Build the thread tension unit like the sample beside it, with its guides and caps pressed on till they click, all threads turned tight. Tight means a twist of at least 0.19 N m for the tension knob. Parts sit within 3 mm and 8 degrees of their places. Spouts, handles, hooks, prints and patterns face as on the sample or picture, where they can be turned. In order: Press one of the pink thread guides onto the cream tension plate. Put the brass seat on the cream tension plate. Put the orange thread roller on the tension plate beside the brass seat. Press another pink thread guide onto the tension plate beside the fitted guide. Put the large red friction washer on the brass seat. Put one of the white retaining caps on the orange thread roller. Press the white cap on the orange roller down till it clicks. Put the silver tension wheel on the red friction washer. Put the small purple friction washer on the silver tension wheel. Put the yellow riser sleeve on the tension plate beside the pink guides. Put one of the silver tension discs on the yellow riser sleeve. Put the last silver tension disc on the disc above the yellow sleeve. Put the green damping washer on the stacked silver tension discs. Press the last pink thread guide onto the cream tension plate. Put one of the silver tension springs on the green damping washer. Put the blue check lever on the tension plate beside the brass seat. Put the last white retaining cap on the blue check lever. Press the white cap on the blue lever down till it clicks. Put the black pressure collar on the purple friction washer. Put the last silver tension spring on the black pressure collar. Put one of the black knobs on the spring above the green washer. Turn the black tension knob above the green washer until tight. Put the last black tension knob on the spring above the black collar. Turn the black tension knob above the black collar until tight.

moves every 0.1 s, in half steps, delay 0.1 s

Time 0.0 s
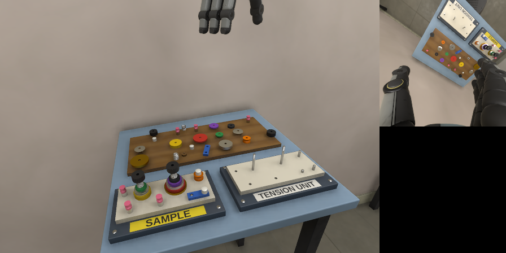C530 R530509388500600499430500428152t500408676i530590678m500590678r470590678e567404284

hold
B495500500
B483500500
B471500500
B469500500
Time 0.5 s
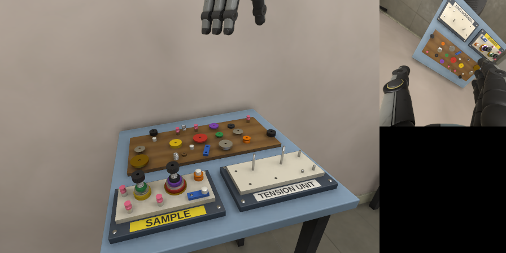C530 R533510385500600499430500428152t500408676i530590678m500590678r470590678e569404283

B479500500
hold
hold
hold
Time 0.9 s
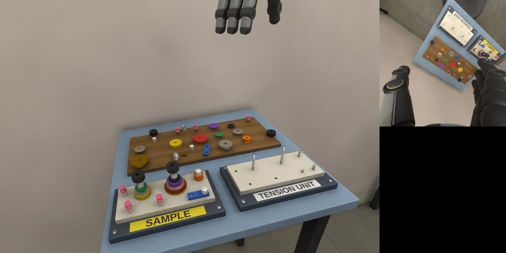C530 R538509380500600500430500428152t500408676i530590678m500590678r470590678e575404276

hold
hold
hold
hold
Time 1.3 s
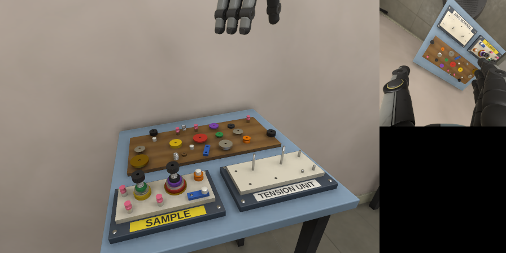C530 R538509380500600499430500428152t500408676i530590678m500590678r470590678e575404276

Ri500507497r500507497
Ri500517491r500517491
Ri500523487r500523487
Ri500522486r500522486
Ri500516489r500516489
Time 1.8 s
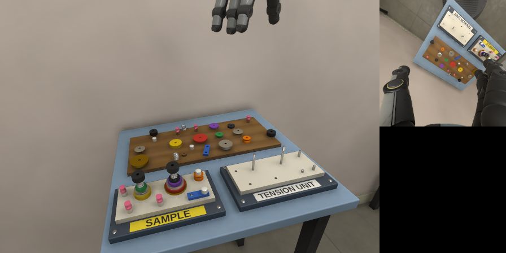C530 R538509380500600499430500428152t500408676i530605671m500590678r470605671e575404276

Ri500511492r500511492
Ri500507494r500507494
Ri500505496r500505496
Rt500502500m500498500
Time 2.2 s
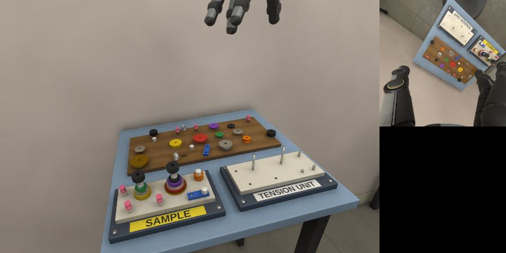C530 R538509380500600499430500428152t500407676i530622659m500590678r470622659e575404276

R494506503t500506500i500501499m500495500r500501499
R485516507t500508500m500492500
R475534512t500510500m500490500
R469550515t500510499m500490499
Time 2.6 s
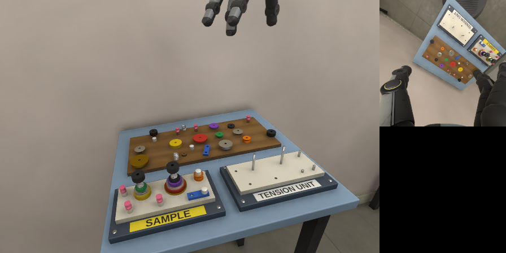C530 R537511381500600499430500428148t500413676i530624657m500585679r470624657e575405278

R464564519500498502500t500509499m500490499
R460574521t500507500m500490500
R458578520498498502500t500506500m500490500
R456578520t500507500m500489500
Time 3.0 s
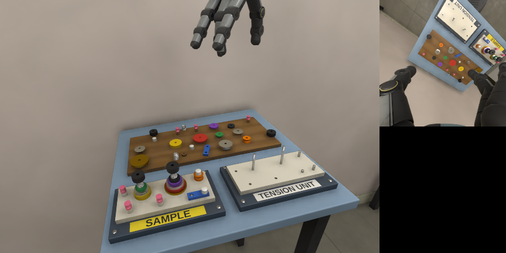C530 R530523384500600499431499428124t500424676i530624657m500571678r470624657e572408287

R458578522t500507500m500489500
R458578522502498502500t500508500m500489500
R456578520t500508499m500489500
R456578520500498504500t500508500m500488500
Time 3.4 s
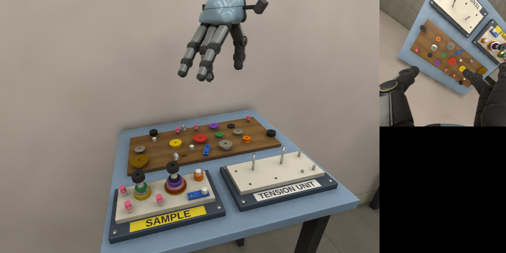C530 R521540389499600498432498427104t500431676i530624657m500558678r470624657e567414299

R456578520t500509500m500488495
R458578522t500509500m500488489
R458580520500500502500t500510500m500489485
R458578520500498502500t500509500m500490487
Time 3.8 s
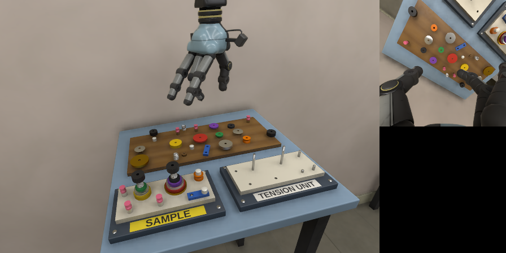C530 R512556393498600497432496427078t500441676i530624657m500542673r470624657e561423311

R462574519t500509498m500491492
R466566517t500510493m500490497
R473554514t500511488m500490500
R481544510500500502500t500511484m500495500
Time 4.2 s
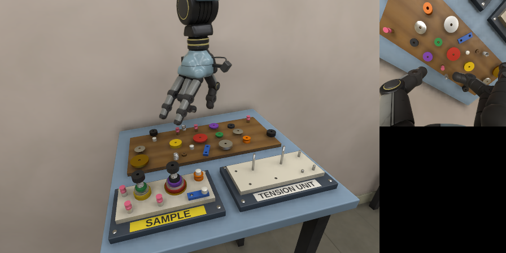C530 R504572397498600496433495426054t500452674i530624657m500530660r470624657e555432322

R489530507t500510488m500495500
R494518503t500509493m500496500
Rt500507498
Rt500506500
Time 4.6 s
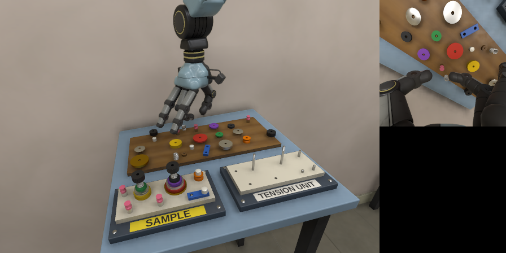C530 R501579398497600496433495426033t500466658i530624657m500522660r470624657e553437326

Rt500505501
Rt500506501
Rt500505500
Rt500505500
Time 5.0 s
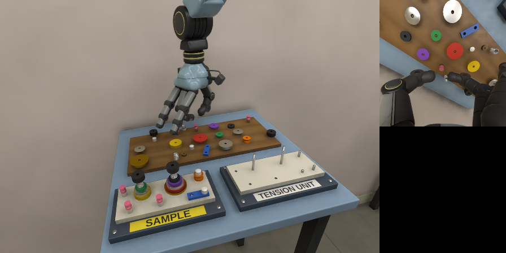C530 R500579398497600496433495426025t500473658i530624657m500521660r470624657e553437326

Rt500502498i500498502m500494497r500498502
Rt500501500i500501500m500499500r500501500
Rt500501499i500500501m500498499r500500501
Rt500501500i500501499m500503501r500501499
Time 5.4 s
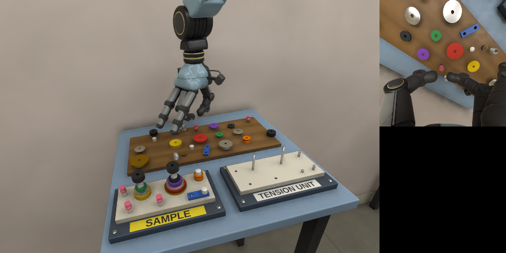C530 R500579398497600496433495426018t500476657i530624657m500518659r470624657e553437326

Rt500501500
Ri500501499r500501499
R500508500i500504496r500504497
R502518502i500504496
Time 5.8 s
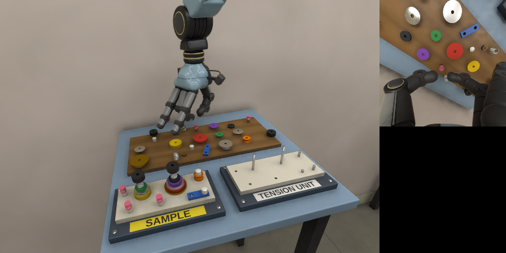C530 R500579398497600496433495426020t500477658i530622660m500520660r470622660e553437326

R504534504500498500500r500502498
R502550504
R500550502i500503498
R500534500
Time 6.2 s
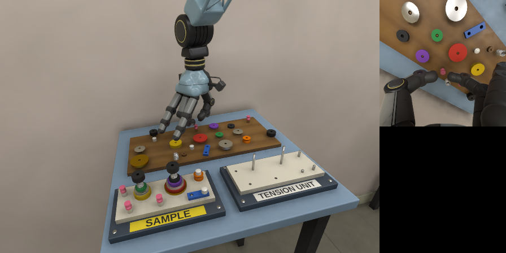C530 R501585399497600496433495426020t500477658i530622659m500520660r470625656e552440329

R500514498
hold
R500502500
hold
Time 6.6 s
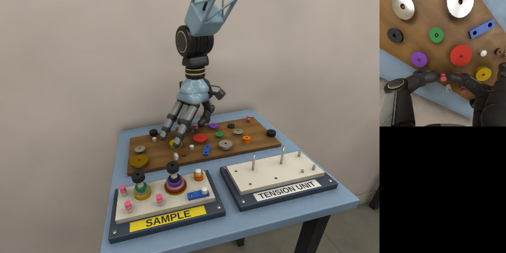C530 R501590399497600496433495426020t500477658i530624657m500520660r470625656e551443331

hold
R500500500
R500502500
R500504500
R500504500
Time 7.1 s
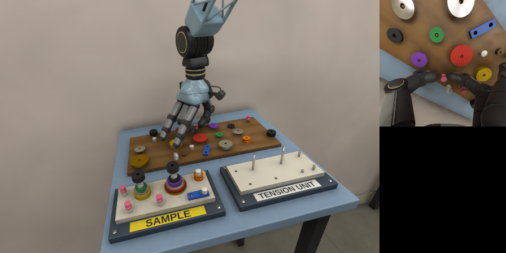C530 R501591399497600496433495426020t500477658i530625657m500520660r470625656e551443331

R500504500
R500504500
R500504500
R500504500
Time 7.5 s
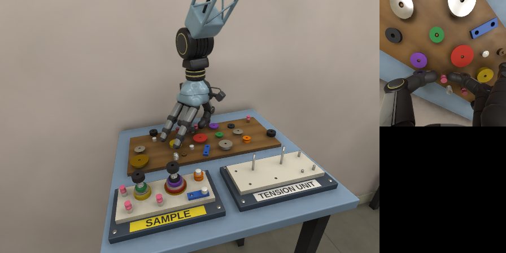C530 R501592399497600496433495426020t500477658i530625657m500520660r470625656e551443331

R500504500
R500506500
hold
R500500500
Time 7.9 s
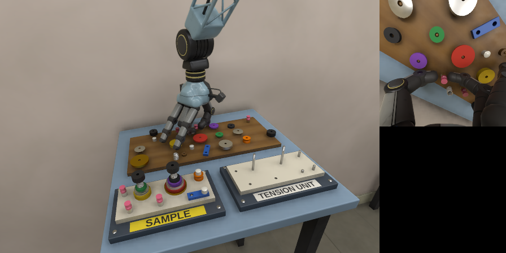C530 R501592399497600496433495426019t500478658i530625657m500520660r470625656e551444332

Rt500500501
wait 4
R500480496t500501500m500499500
R502464496i500500501r500499501
R502468498t500502499i500494505m500496499r500494505
R502490500t500502499i500493506r500493506
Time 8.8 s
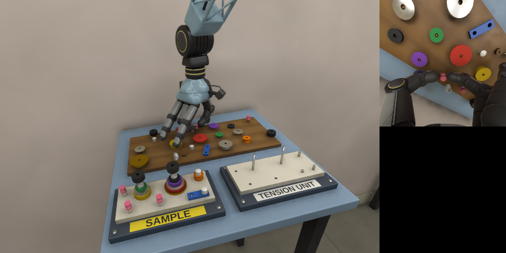C530 R501589399497600496433495426018t500478658i530625657m500520660r470625657e551441330

Rt500502500i500501499m500498500r500501499
Rt500504501m500496501
hold
Rt500504500m500496500
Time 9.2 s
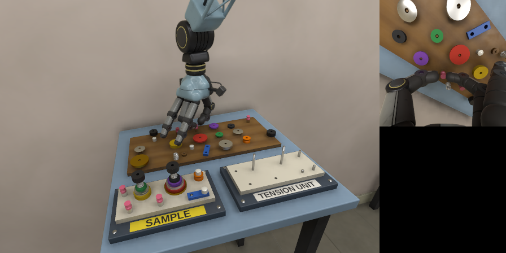C530 R501587399497600496433495426013t500480658i530620661m500516660r470623659e552441329

Rt500504500m500499500
Rt500504500m500501500
Rt500504500
Rt500504500
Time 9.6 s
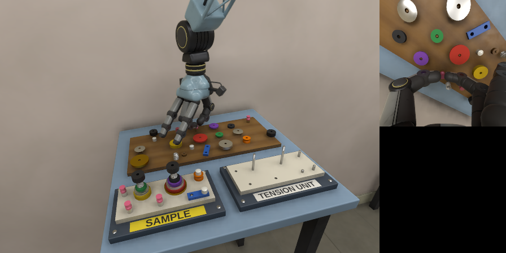C530 R501587399497600496433495426006t500485658i530623659m500514660r470624657e552441329

Rt500500499m500499499
Rt500501499i500499500m500495498r500497503
Ri500496503r500493506
Ri500495504
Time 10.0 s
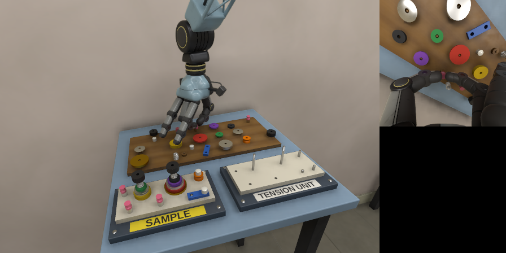C530 R501587399497600496433495426005t500486658i530622659m500515660r470624657e552441329

Rt500502498i500497502r500493506
Rr500493505
Ri500501499
Rr500497502
